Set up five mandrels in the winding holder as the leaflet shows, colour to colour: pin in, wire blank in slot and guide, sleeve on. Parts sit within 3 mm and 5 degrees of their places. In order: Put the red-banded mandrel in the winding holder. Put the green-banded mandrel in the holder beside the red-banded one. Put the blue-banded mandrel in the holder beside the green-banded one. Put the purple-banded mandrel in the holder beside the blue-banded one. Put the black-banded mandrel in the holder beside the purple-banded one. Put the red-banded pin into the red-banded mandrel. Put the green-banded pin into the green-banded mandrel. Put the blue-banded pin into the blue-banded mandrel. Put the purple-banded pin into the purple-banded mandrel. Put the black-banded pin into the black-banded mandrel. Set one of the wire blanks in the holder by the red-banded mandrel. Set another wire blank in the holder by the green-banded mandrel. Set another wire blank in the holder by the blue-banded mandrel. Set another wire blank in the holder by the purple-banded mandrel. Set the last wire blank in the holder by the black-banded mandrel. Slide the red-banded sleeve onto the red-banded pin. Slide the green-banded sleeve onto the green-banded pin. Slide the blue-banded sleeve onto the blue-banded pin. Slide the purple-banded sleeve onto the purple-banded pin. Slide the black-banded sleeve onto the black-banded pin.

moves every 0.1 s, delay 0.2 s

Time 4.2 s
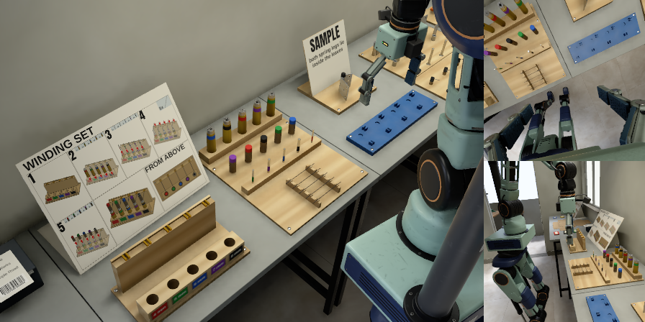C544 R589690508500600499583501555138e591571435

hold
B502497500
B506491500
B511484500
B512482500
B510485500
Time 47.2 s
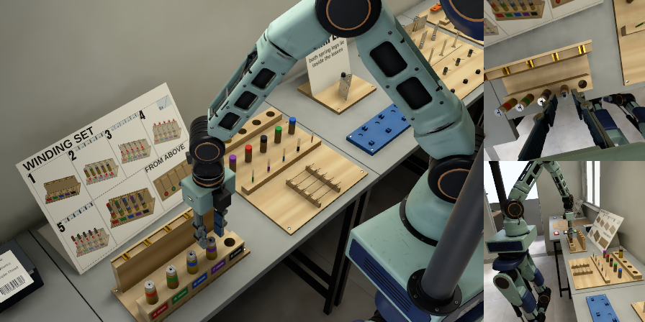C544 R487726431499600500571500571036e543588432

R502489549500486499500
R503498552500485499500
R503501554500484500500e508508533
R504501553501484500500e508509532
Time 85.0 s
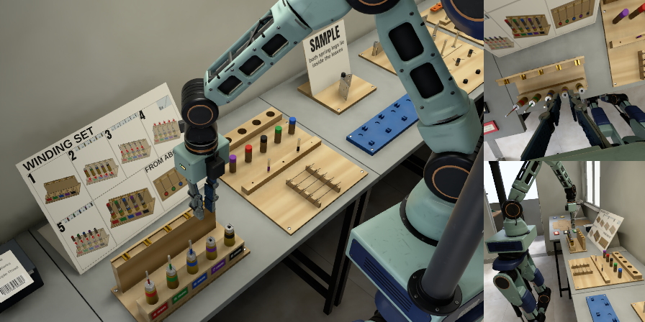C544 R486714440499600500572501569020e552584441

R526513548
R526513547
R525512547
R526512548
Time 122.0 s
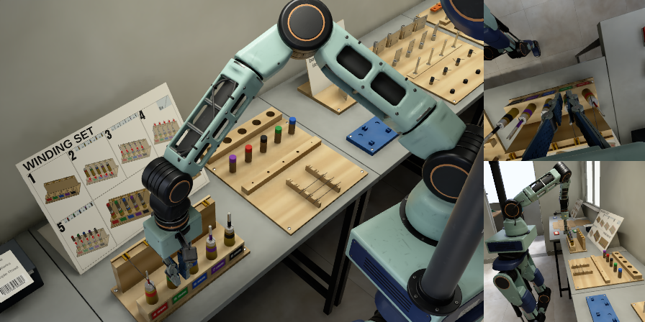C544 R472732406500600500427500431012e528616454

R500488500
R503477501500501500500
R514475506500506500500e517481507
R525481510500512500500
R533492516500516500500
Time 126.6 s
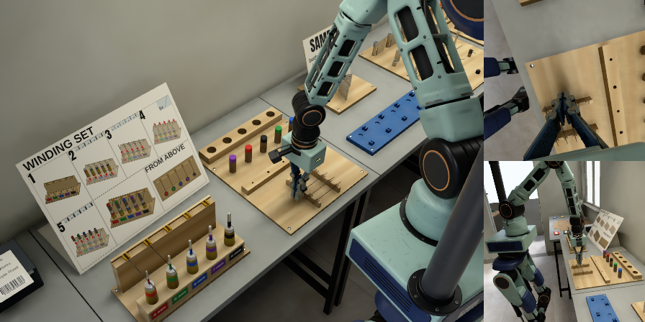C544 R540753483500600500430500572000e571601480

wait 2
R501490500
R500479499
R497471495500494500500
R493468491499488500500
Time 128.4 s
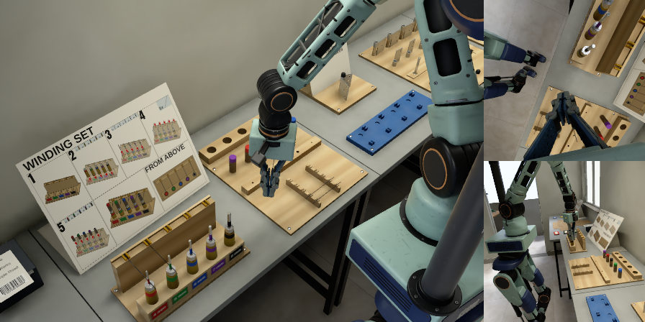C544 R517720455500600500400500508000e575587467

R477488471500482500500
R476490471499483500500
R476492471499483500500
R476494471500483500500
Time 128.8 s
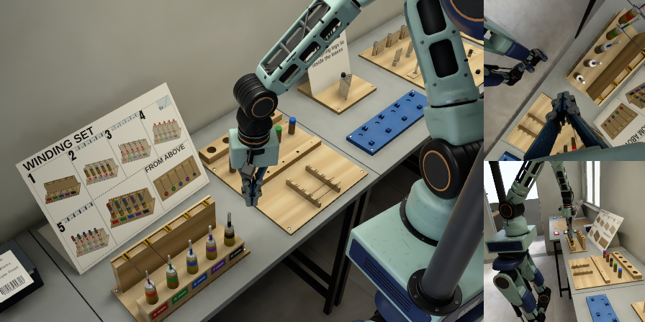C544 R506715442500600500402500480000e568589466

R475497470500482501500
R475500470500482501500
R476506472500483500500
R478513474500483500500
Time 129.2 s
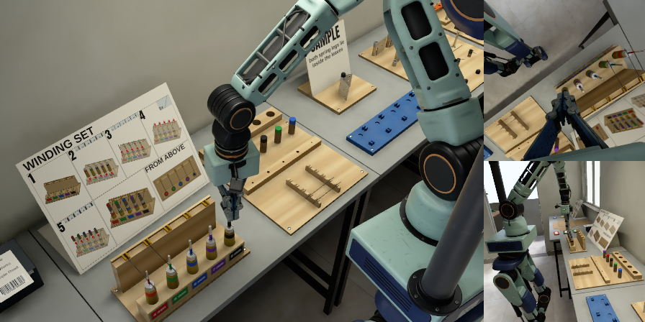C544 R496713429500600500411500454000e557593464

R482523479499484501500e472524501
R487530484499486501500e474525502
R492529491500492501500e480520500
R497522497
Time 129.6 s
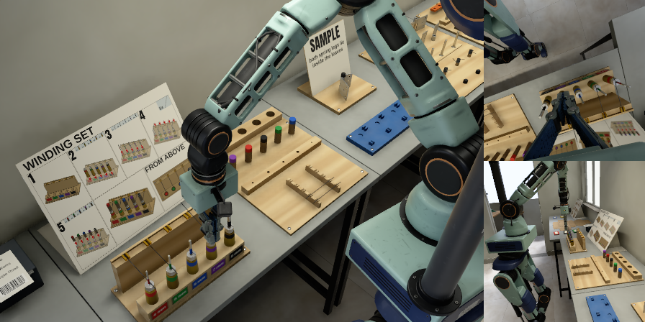C544 R487721418501600499425500433000e544604463

R500512499
hold
hold
hold
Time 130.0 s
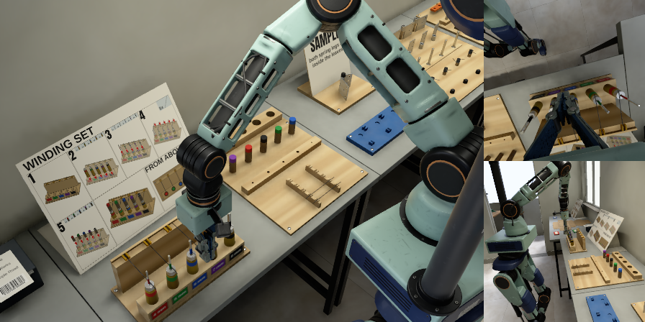C544 R486728417500600500428500430000e540607463

R494502499
R490504498499501499500
R491504498
R494503499
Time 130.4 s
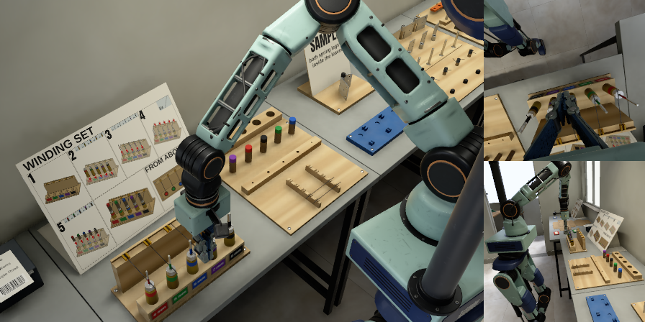C544 R484729416501600499428500431000e539609463

R498504500
R499504500
R500504500
R500503500
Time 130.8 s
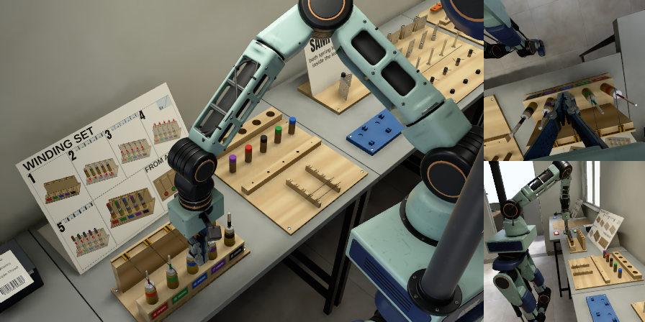C544 R482731416501600499428500431000e537611462

R500502500
R500502500
hold
hold
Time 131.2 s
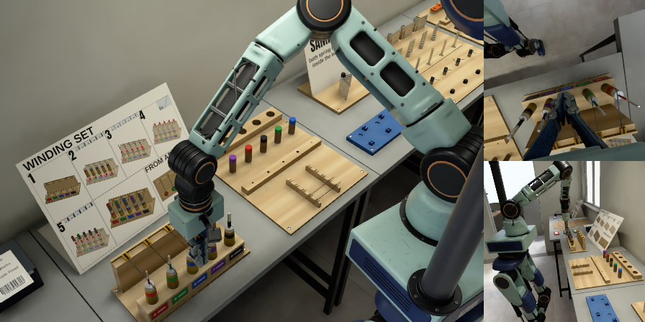C544 R482732416501600499428500431000e537611462

R500500500500500500510
R500500500500500500506
hold
hold
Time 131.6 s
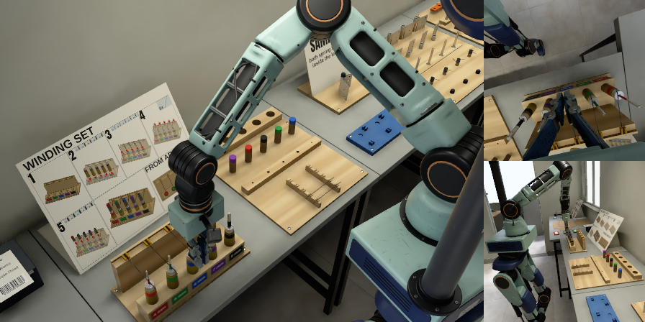C544 R482732416500600499428500431015e537611462

hold
hold
R500488500
R502477500500501500500
R511476503500506500500
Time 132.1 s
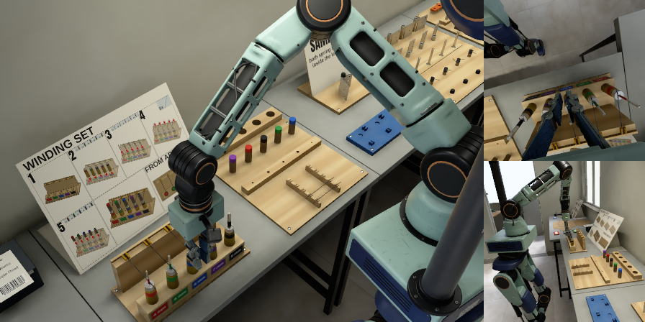C544 R482732416501600499428500431012e537610462

R521482506500511500500
R528492509500515500500
R531501512500516499500
R531506514500517499500
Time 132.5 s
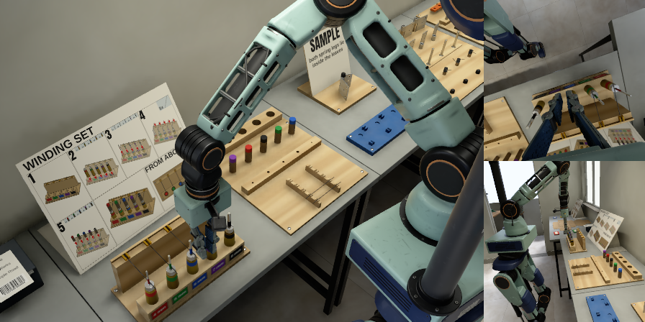C544 R488722418500600499420499440012e546601462

R530508516500518500500
R529508517500518500500e518489503
R528508519500517499500
R526508521500517499500
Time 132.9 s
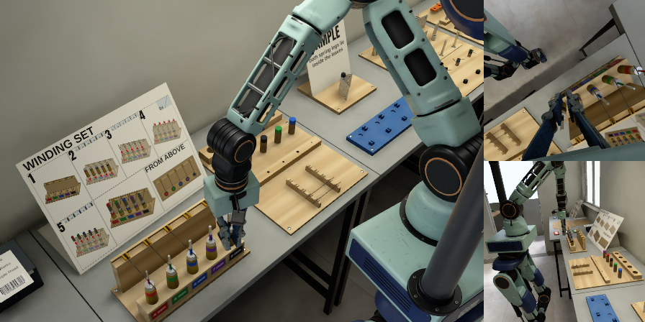C544 R502725424500600499407499464012e555594463

R527508523500518499500
R526508524500517500500
R524508524501517500500
R523509525501518499500
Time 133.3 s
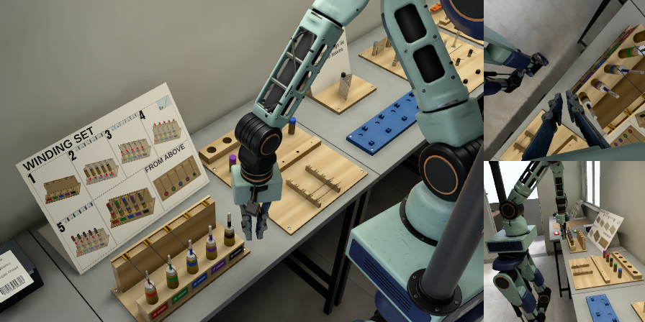C544 R514729434500600499401500490012e562590463

R523508526500518499500
R522508526500517500500
R521508527501517500500
R520508527501517500500
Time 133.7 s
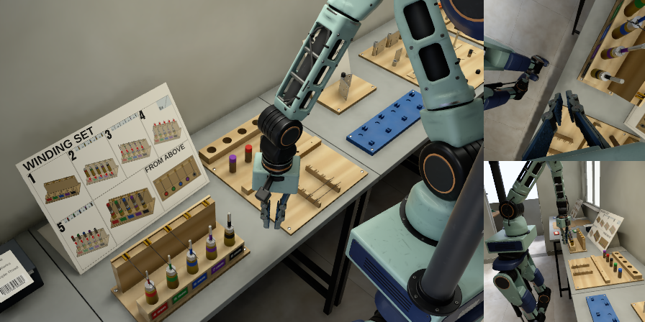C544 R524732445500600499402500517012e567588464

R520508529500517500500
R519508529500517500500
R518508530501518499500
R517508530501517499500
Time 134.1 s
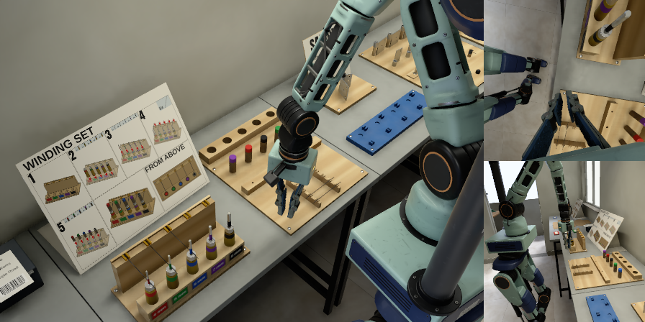C544 R533736458500600499409500543012e572588467

R517509530500517500500
R517511529500516500500e510508513
R515513528501513500500e507510514
R511515521501508500500e500511512
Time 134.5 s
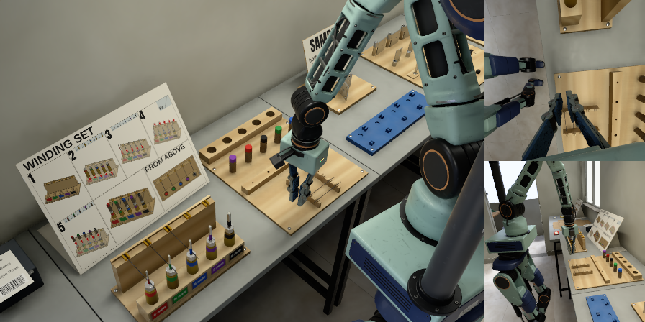C544 R540740471500600499424500565012e577591472

R507516513
R503510506
R501503502
hold
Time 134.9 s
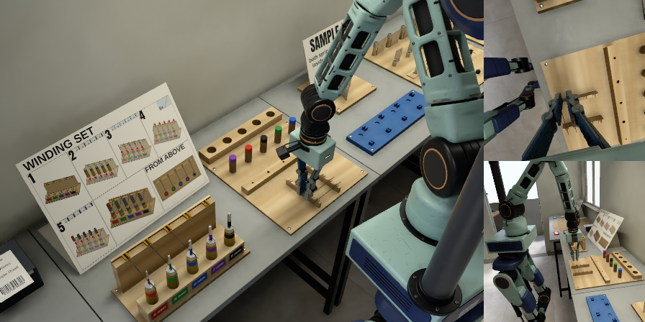C544 R544747479500600500431500572012e576595477

hold
R499505500
R499511501
R500512501
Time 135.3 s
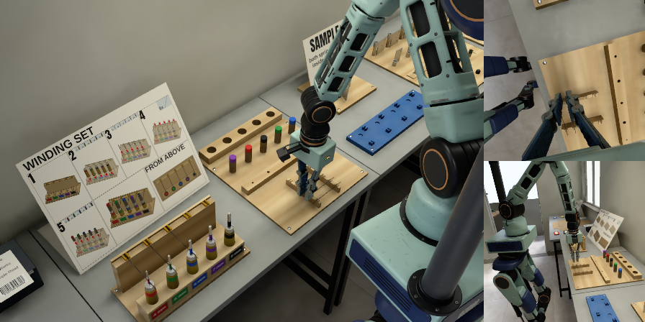C544 R544747479500600500431500572012e575595477

R500510500
R500507500
R500504500
R500502500
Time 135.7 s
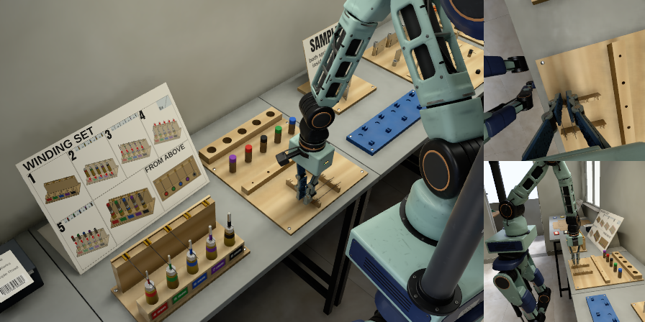C544 R544752479500600500431500572012e571598478

hold
R500500500
hold
R500500500500500500488
hold
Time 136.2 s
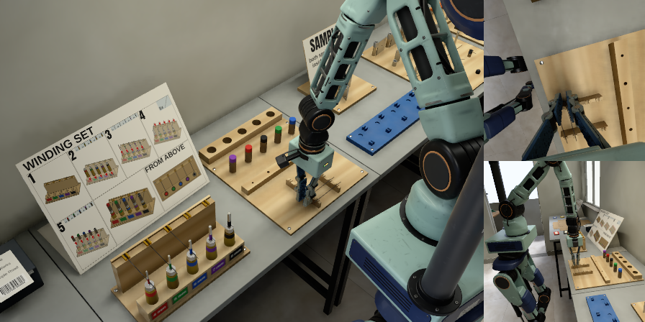C544 R544753479500600500431500572012e570599478

hold
hold
hold
hold
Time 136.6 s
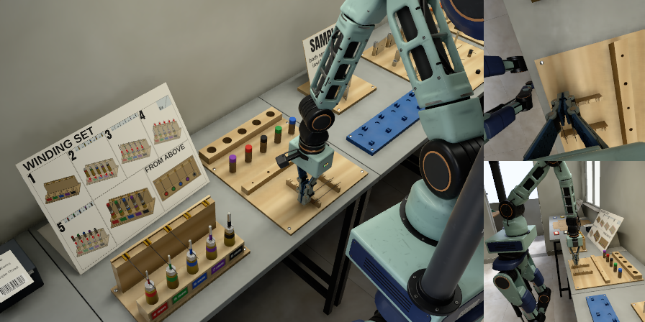C544 R544753479500600500431500572000e570599478

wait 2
R500490500
R499480499500499500500
R497474495500494500500
R492472492500489500500
R487474487499485500500
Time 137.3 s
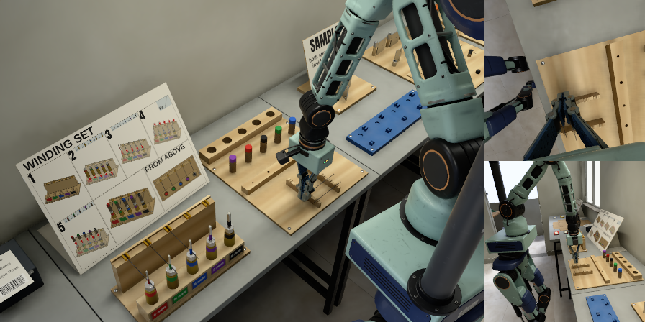C544 R544747479500600500430500571000e576594476

R484478483499483500500
R482481481500482500500
R481482480500483500500
R481483479499483500500
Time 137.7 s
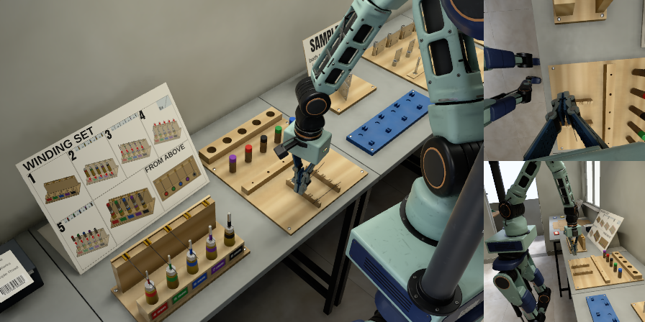C544 R538736473500600501415500552000e580588471

R481484479499482500500
R480484479499482500500
R480485479499483500500
R480485480500483500500
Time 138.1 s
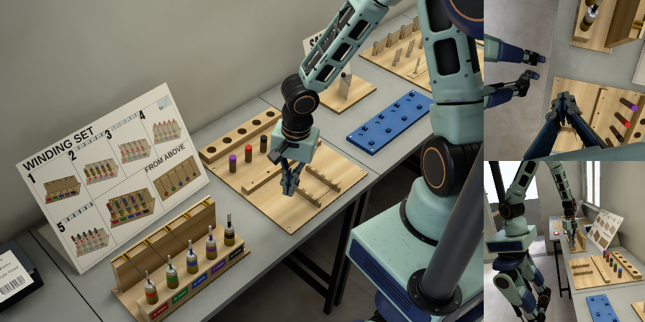C544 R530728463500600500404500527000e580586468

R480485479500482500500
R479485478500482500500e494503502
R479487478499483500500e493504503
R479488478499483500500e490504502
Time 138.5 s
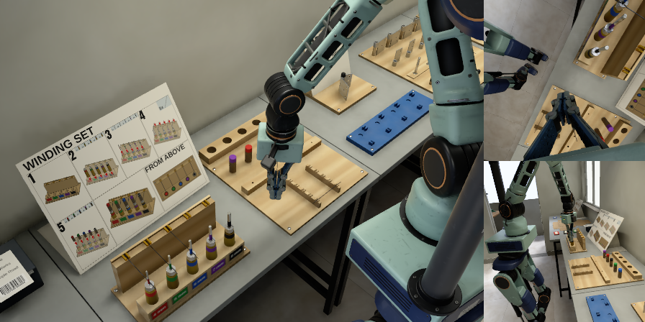C544 R521721454500600501400500501000e578586467

R479489477499482500500e488505501
R479490477500482500500e486506501
R478492477500482500500
R478495477500483500500
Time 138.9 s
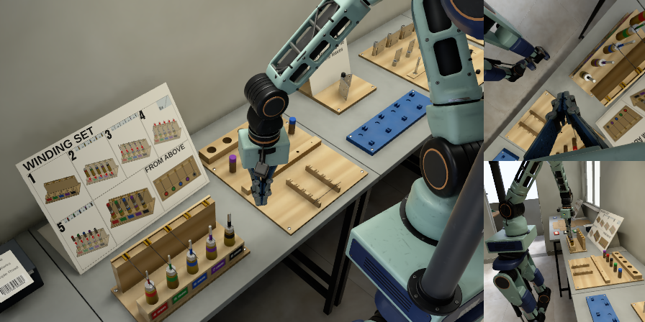C544 R512716444500600500404500474000e572588467

R477499476500483500500
R478505477499483501500
R480512479499483501500
R485520484500484501500
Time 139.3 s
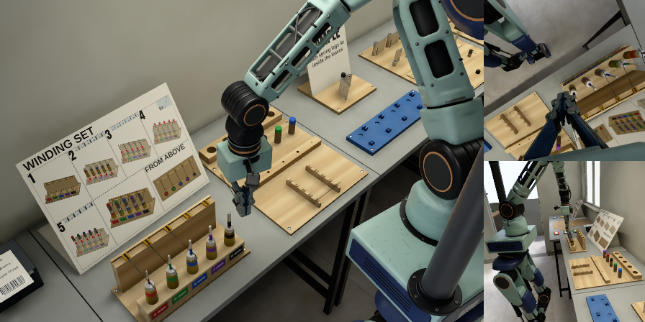C544 R502714433501600500414501449000e562593467

R488526488500486501500
R493526492500492501500
R497521497
R500512499
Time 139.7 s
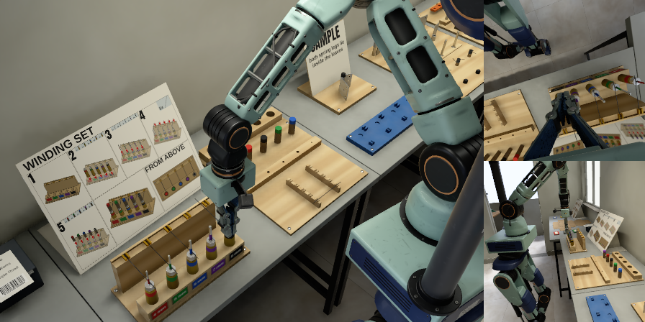C544 R496724427501600500428500431000e551601468

R501504501500500500500
R500500500
hold
hold
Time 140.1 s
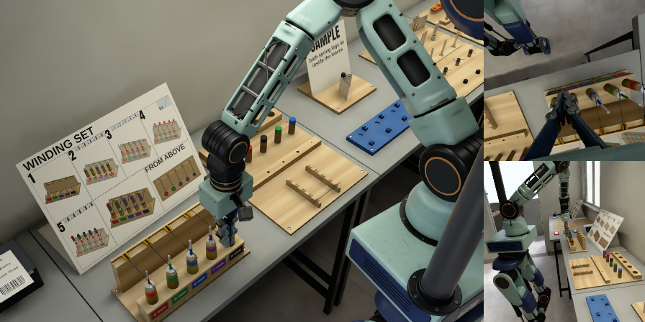C544 R496728427500600500428500431000e550602468

hold
R495502499
R490504498500500499500
R491504498
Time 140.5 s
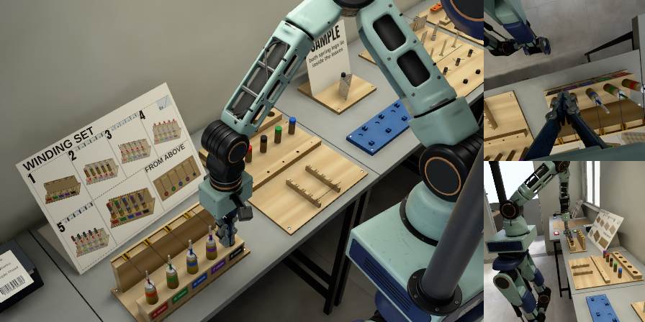C544 R495729426500600500428500431000e549603468

R494503499
R498503500
R499504500
R500504500
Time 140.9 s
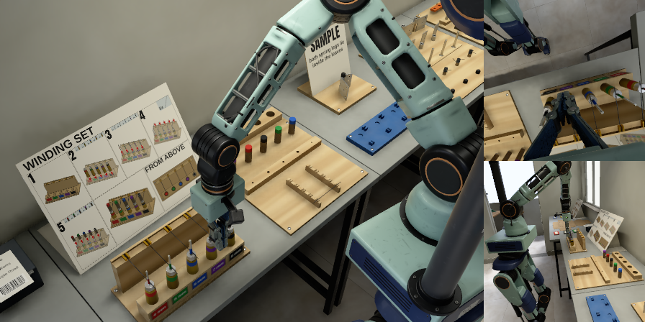C544 R492730426501600500428501431000e546605467

R500504500
hold
R500501500
hold
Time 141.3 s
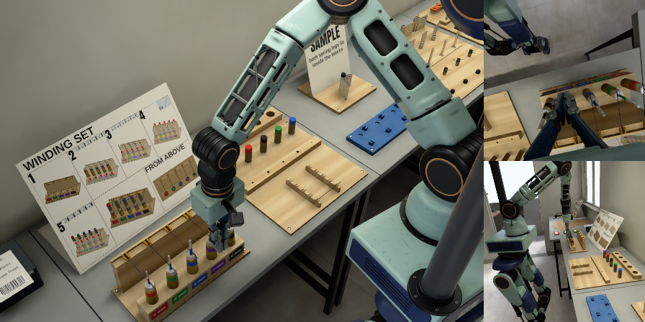C544 R492732426501600500428500431000e545606467

hold
R500500500500500500510
R500500500500500500506
hold
hold
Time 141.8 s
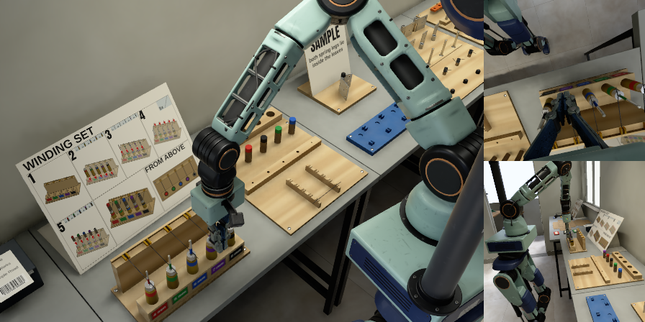C544 R492732426501600500428500431011e545606467

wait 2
R500489500e506497503
R501478501500501500500
R508476503500506500500
R516483506500511500500
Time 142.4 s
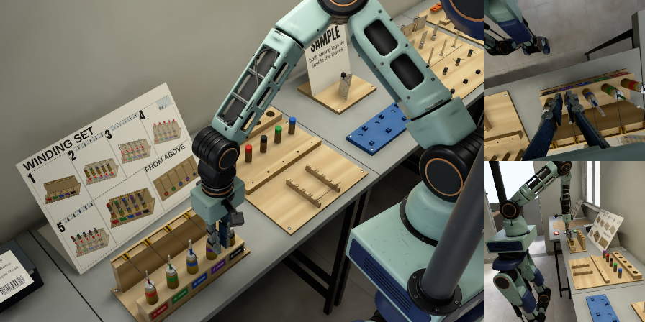C544 R492729426501600500428500431012e548604468

R522492509500514500500
R525500512500517500500
R525506514499518500500
R524508515499517499500
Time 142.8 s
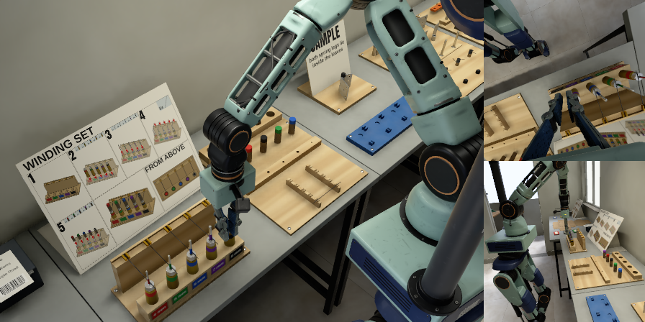C544 R500723429500600500417500445012e557596467

R523508515500517499500
R523508516500518500500
R523508517500518500500
R523508517500517500500
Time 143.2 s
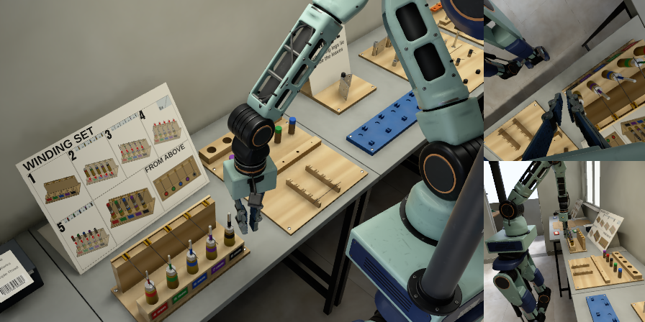C544 R510726435500600499405500469012e563592467

R522508518501517499500
R521508518501518499500
R521508519500518500500
R521508520500518500500
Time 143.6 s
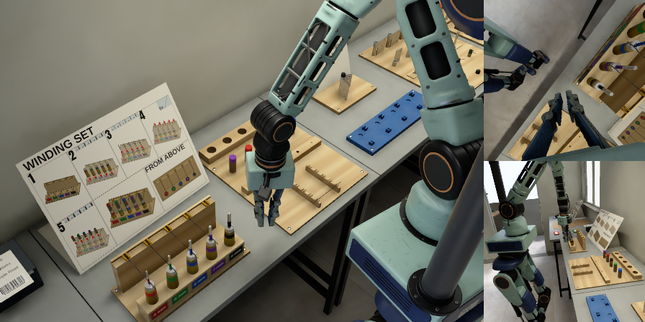C544 R520730443501600500400501496012e568589465

R520508520500517500500e510499503
R519508519500517500500e509499504
R520508520500518500500e508499502
R519508521501518500500e507499502
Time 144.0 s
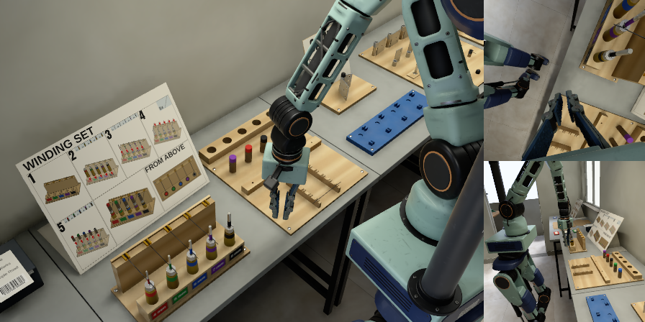C544 R529733452500600499403500523012e572588467

R519508521501517499500e506500503
R520508521500517499500
R518508521500517500500
R518509521500517500500
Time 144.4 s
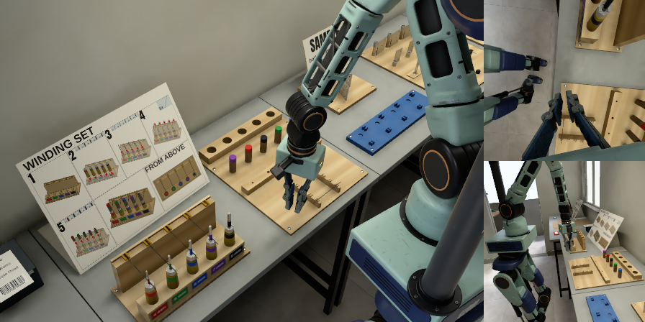C544 R537737461500600499413501549012e576588468

R517511521501516500500
R516513520501513500500
R513515516500508500500
R509516511
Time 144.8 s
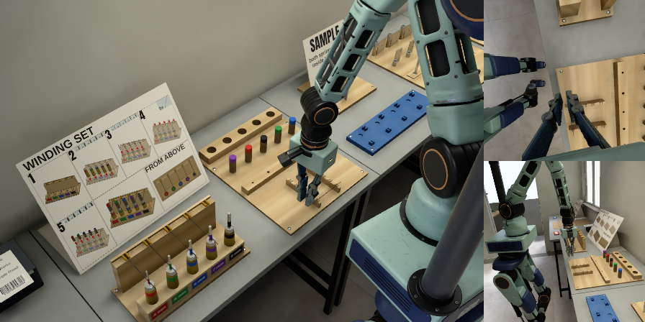C544 R545742471500600499428500569012e577590472

R504511506
R501503501
hold
hold
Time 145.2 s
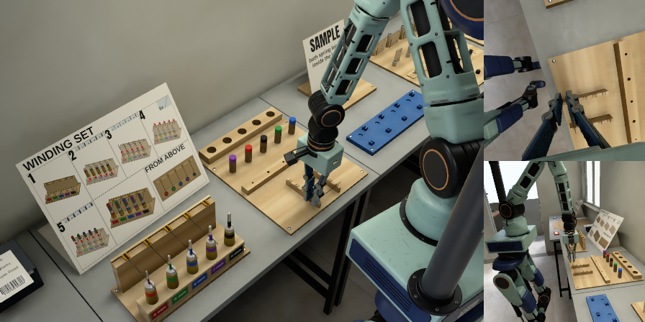C544 R548747475500600499431501572012e575593475

R500505500501500500500
R500511500
R500512500501500499500
R501510501
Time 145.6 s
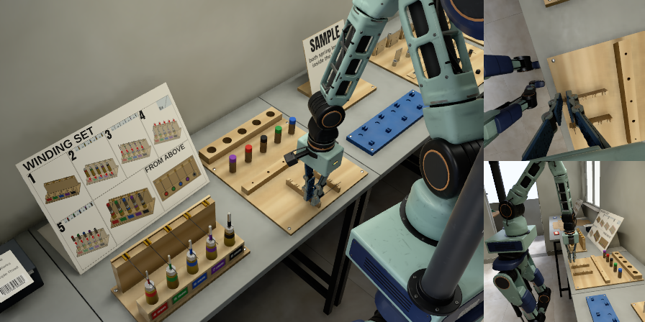C544 R548748475500600500431500572012e571594474

R500507500
R500504500
hold
R500501500
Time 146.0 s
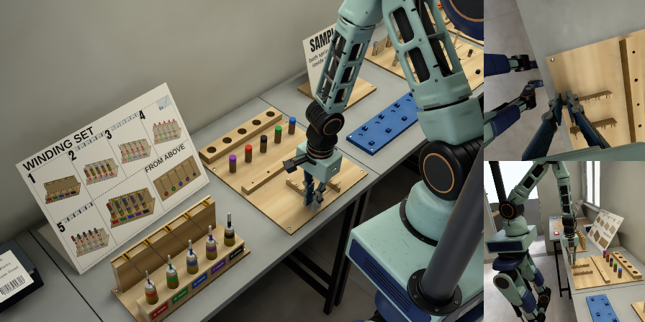C544 R548753475500600500431500572012e565596473

hold
hold
R500499500500500500488
hold
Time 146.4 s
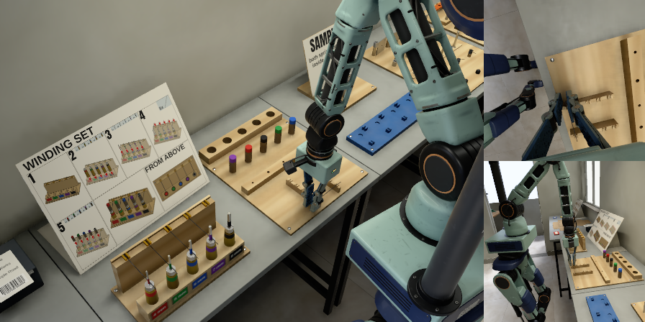C544 R548753475500600501431500572012e564597473

hold
hold
hold
hold
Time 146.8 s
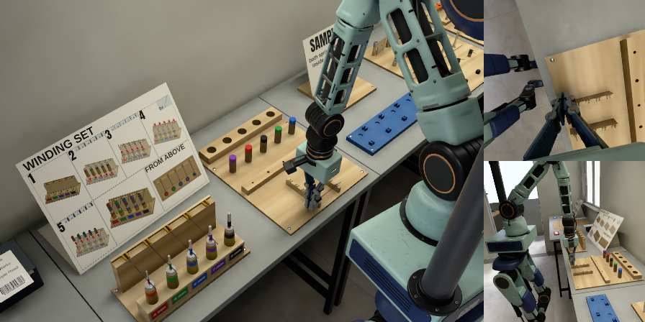C544 R548753475500600501431500572000e565596473

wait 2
R500491501
R499481500500499500500
R498478497500495500500
R494480493499490500500
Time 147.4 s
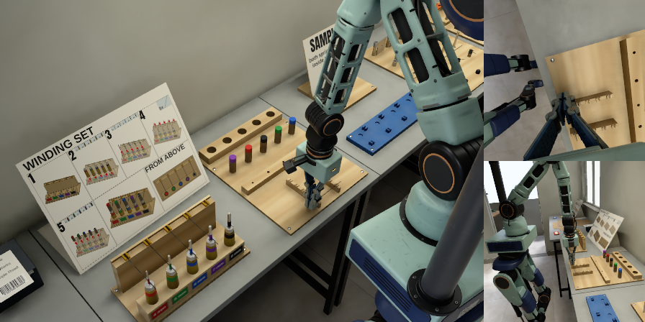C544 R548750475501600501431500572000e571594473

R490483490499486500500
R488486489500483500500
R485489487500482500500
R484491487499482500500
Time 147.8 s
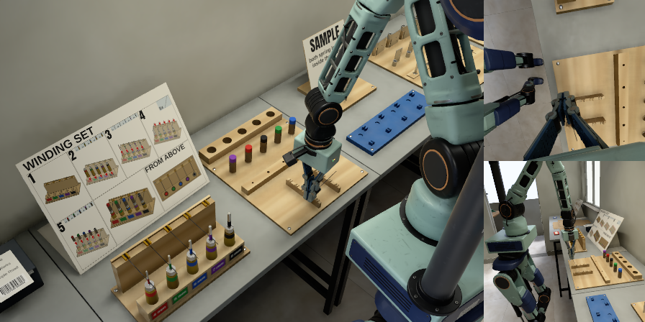C544 R545741472500600501419500559000e577589471

R484493487499483500500
R484494486500483500500
R484493486500482500500
R484493486500482500500
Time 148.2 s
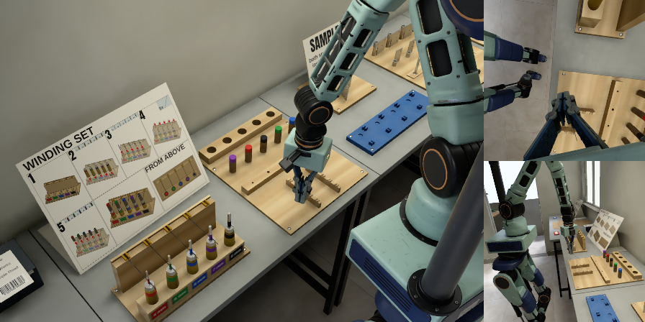C544 R538737466501600500406500535000e576589470

R484494486499482500500e498503503
R484494485499482500500e498504504
R484494486500483500500e497503503
R484494486500482500500
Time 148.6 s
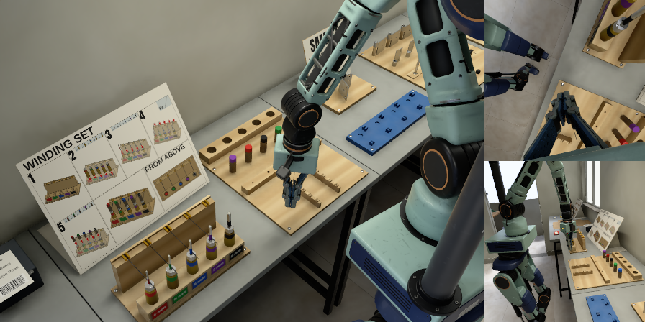C544 R531734459501600500400501508000e575589470

R484493486499482500500
R484493486499483500500
R484494485500483500500
R484494485500482500500
